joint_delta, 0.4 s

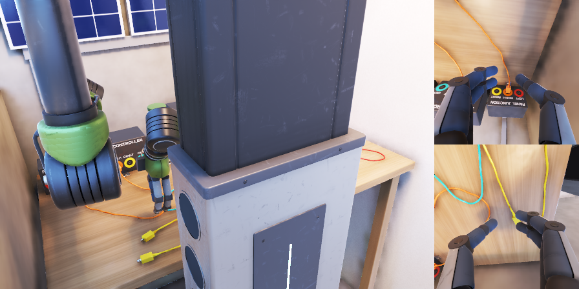R joints -72 -14 107 -38 -79 -101, 241 71 82, 1 8 -100, -100 3 0, 31, tips 0 -24 145, 12 23 146, -12 23 147. L joints -9 -11 113 -42 -97 -84, 421 247 130, 17 1 -99, -1 100 0, 30, tips 0 24 145, 12 -23 147, -12 -23 147. Torso joints 734. Base. Camera -452 246 584, 80 -40 -45, -47 -88 -4

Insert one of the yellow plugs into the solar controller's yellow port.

R472521452555632341501t500500500m500500500 L496492511500496500501t500499500i500500500m500500500 B500500500
